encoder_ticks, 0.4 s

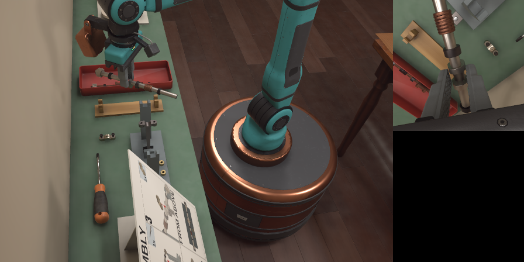R joints -9 -2 95 0 86 50, 633 86 1020, 0 0 -100, 66 75 0, 20. Camera 783 827 1684, -29 -59 -75, -93 36 8
1950,2027,3134,2045,3030,2613,20

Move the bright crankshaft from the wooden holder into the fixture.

1871,2032,3113,2048,3046,3057,0
